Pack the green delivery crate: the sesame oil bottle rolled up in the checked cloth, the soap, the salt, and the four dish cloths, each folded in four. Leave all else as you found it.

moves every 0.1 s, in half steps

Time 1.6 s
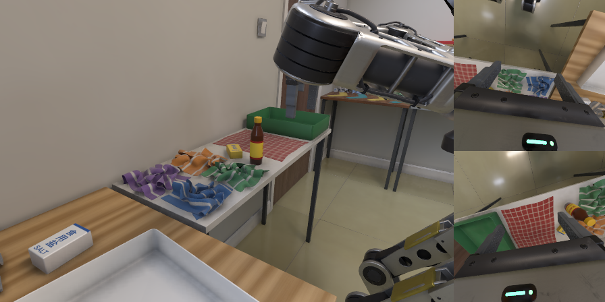C521 R577541512500600500439500421110e649497511 L547541413500600500439500421110e530503345

hold
B504500500
B513500500
B526500500
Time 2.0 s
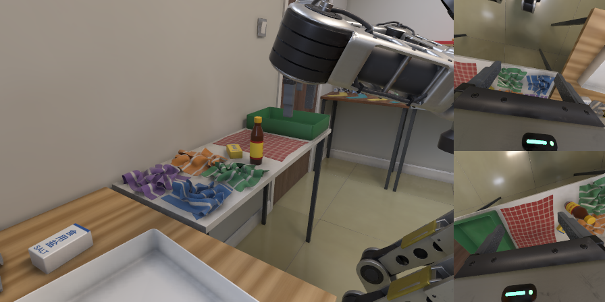C521 R575541514500600500439500421110e647497512 L545541415500600500439500421110e528503346

B539500500
B549500501
B557500501
B562500501
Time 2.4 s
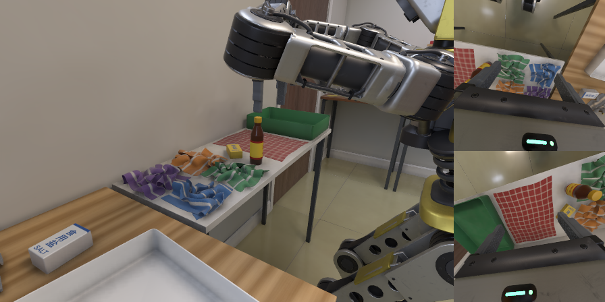C521 R557541527500600500439500421110e631497524 L527541428500600500439500421110e513503358

B565500500
B564500501
B560500501
B553500501
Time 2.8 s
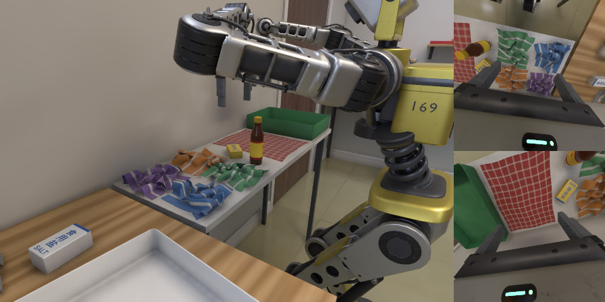C521 R535541543500600500439500420110e609497541 L506541444500600500439500420110e491503374

B545500500
B534500500
B521500500
B509500500
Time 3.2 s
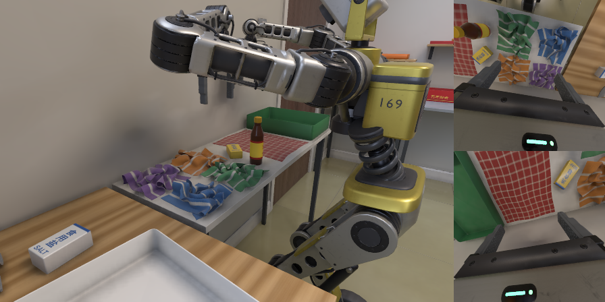C521 R525541551500600500439500420110e597497550 L495541452500600500439500420110e479503384

hold
hold
hold
hold
hold
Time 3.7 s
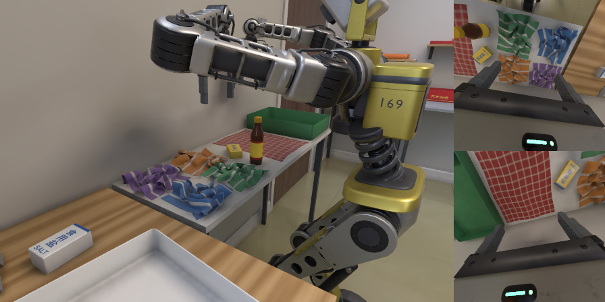C521 R525541551500600500439500420110e597497550 L496541452500600500439500420110e479503384

R504502496499506501500
R508504491494514502500
R514506485491522505500
R515508481487526506500
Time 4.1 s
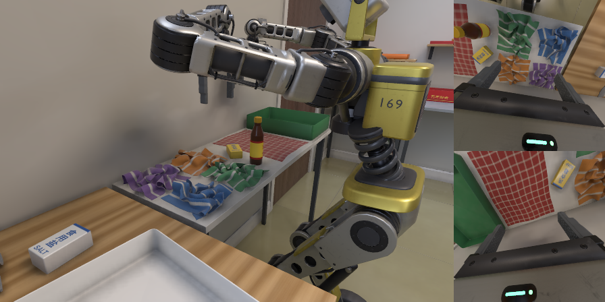C521 R527542549498600497432496427110e599498552 L495541452500600500439500420110e479503384

R517510480487528506500
R517512480486528505497
R515512478486528505500
R515514478484528503497
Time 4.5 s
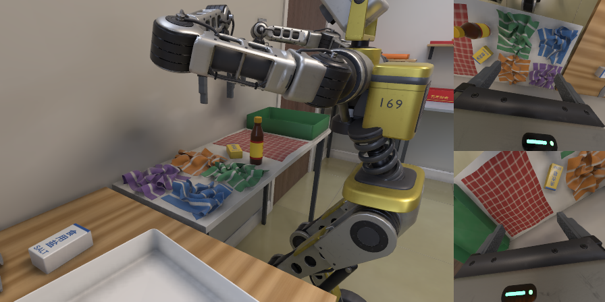C521 R530544545492599488419486443107e606500554 L495541452500600500439500420110e478503384

R514514477484528503500
R514516477484526503500
R514516477484524503500
R513518478484524503500
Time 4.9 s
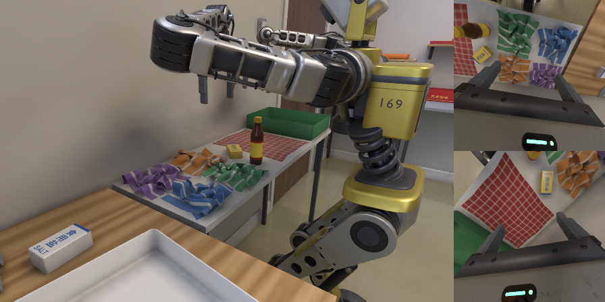C521 R533547540486597478410479462105e613504555 L495541452500600500439500420110e478503384

R511518477484526501500
R511518477484524501497
R511520477484522501500
R510522475483522502500e528510502
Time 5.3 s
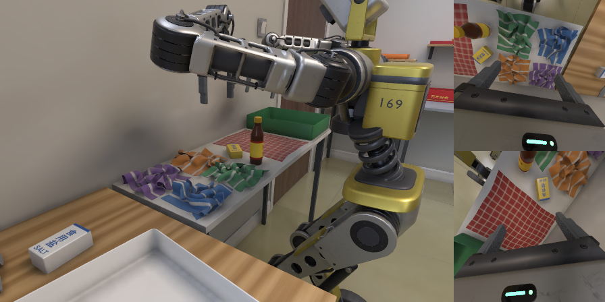C521 R536551535481594471405475482102e618507556 L495541452500600500439500420110e478503384

R510522475482522500500
R510520475482522500500
R510522475483522499500
R509522474483520499497
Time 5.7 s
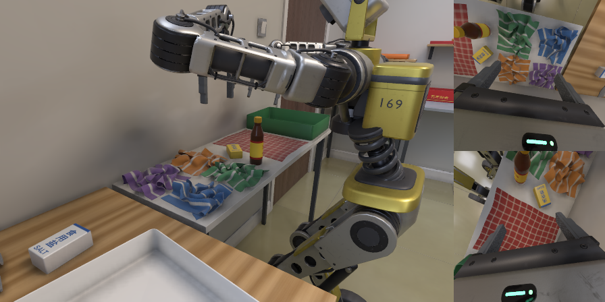C521 R538556530475590463404473499102e624510556 L495541452500600500439500420110e479503384

R509522474483520499500
R509522474484520501500
R509524474483518502500
R509524474482518500500
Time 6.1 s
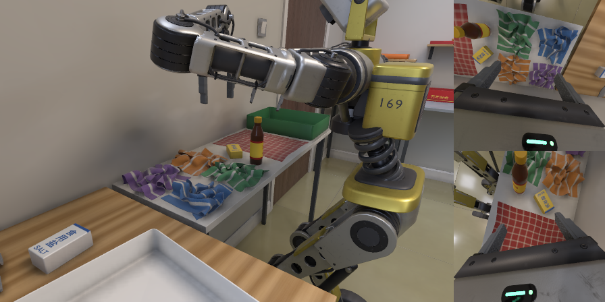C521 R540561523469584456405474518099e628513556 L495541452500600500439500420110e479503384

R506524471480518499500
R505526466479518497497
R504530462475520499500
R500532457470520497500
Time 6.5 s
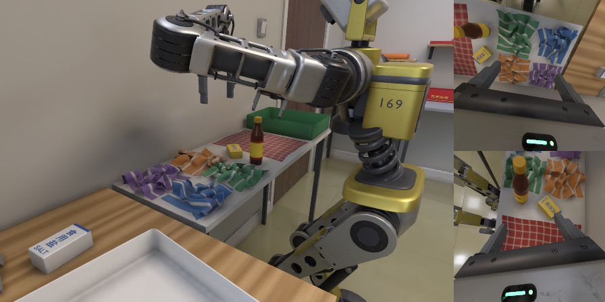C521 R541567516463577448409480535096e632517556 L495541452500600500439500420110e479503384

R496534453469520495500
R494536452469520495500
R491536451470518497500
R490534453475516499497
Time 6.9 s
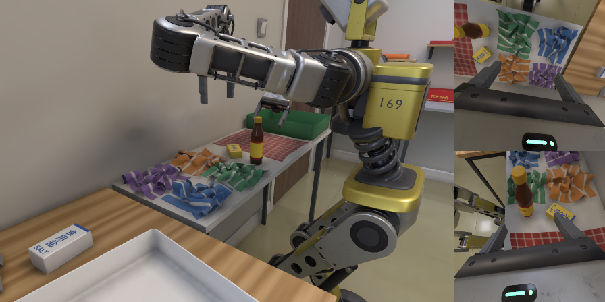C521 R539574506457565437415493551096e632522556 L495541452500600500439500420110e479503384

R487534455480512499500e479514503
R484534458483508499500e471514504
R481532463492506500500e464518502
R481530466497502500500e464518502
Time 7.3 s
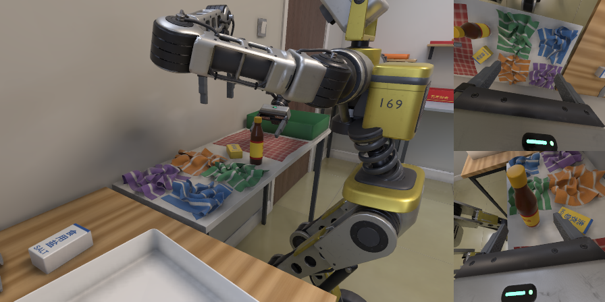C521 R536582497453557433418500558093e626526557 L495541452500600500439500420110e479503384

R479528468e459512502
R478530469
R478528469
R478524469
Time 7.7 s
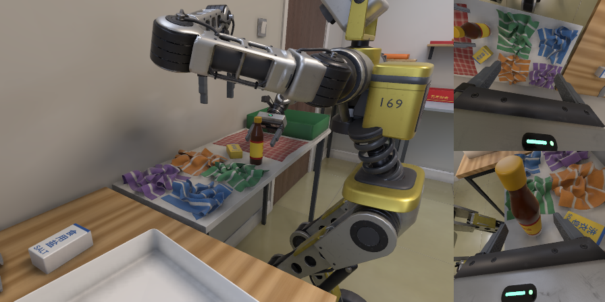C521 R531588490453557433418500558093e617529557 L495541452500600500439500420110e478503384

R482520473
R487514482
R493508493
R497502497
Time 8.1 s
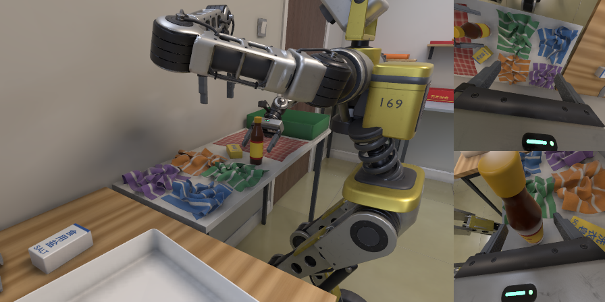C521 R528591486453557433418500558093e611530556 L495541452500600500439500420110e478503384

hold
hold
R501500501500500500472
hold
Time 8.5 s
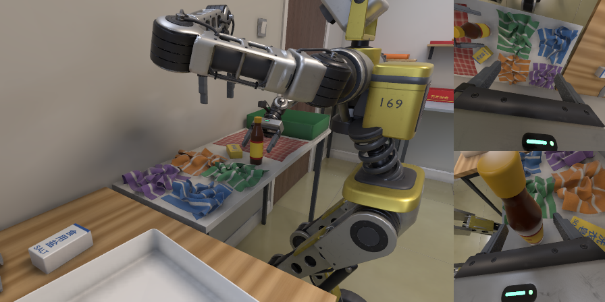C521 R528591486453557433418500558079e611530556 L495541452500600500439500420110e478503384

R500500500
hold
R500500500500500500484
hold
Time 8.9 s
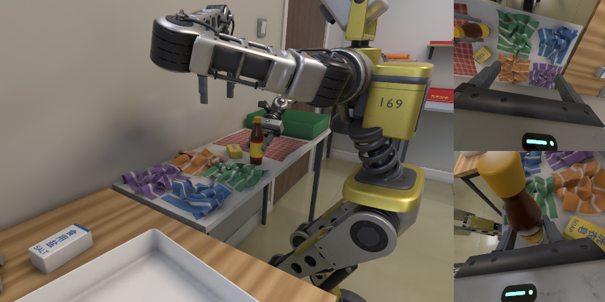C521 R528591486453557433418500558052e611530556 L495541452500600500439500420110e478503384

R500500500500500500460
R500500500500500500460
R500500500500500500490
R500500500500500500490
R500500500500500500490
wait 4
R503486503501500499500
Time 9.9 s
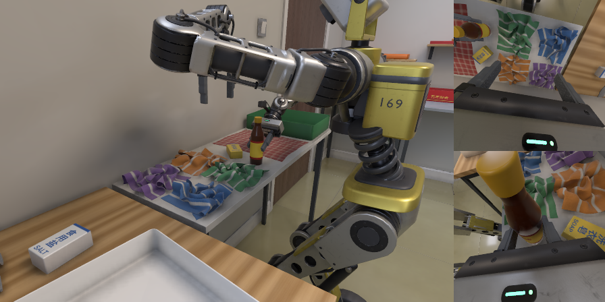C521 R528591486453557433418500558047e611530556 L495541452500600500439500420110e478503384

R504472507504500496500
R506456513509500495500
R509450519510500494500
R513462523512500492500
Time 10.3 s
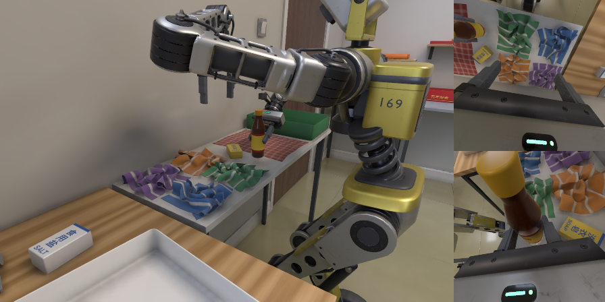C521 R530583489455563436418500558047e612521557 L495541452500600500439500420110e478503384

R514480525515500490500
R514490531518500487500
R515492535519500486500e499456496
R518494538522500486500
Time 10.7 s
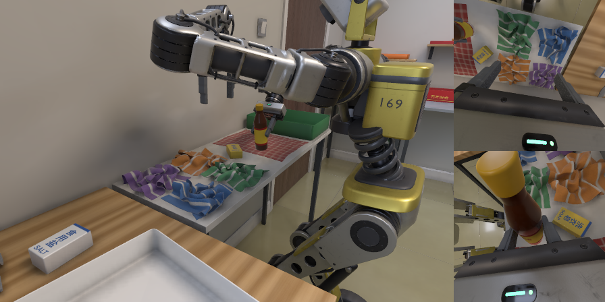C521 R533580495461574445418500558047e613513557 L495541452500600500439500420110e479503384

R520494541524500484500
R520496544525500483500
R518498548525500483500
R518498548527500482500
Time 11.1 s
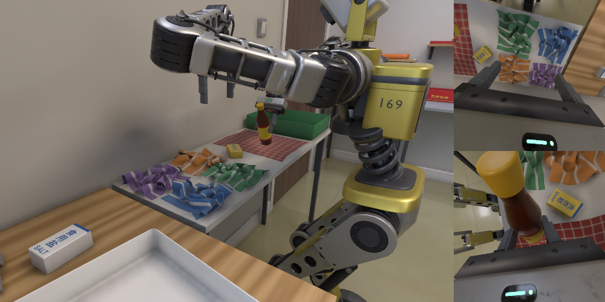C521 R537580503470585458418500558047e614505556 L495541452500600500439500420110e479503384

R521498548525500480500
R520498549527500482500e490488495
R520498549527500482500e492490497
R518498548527500482500
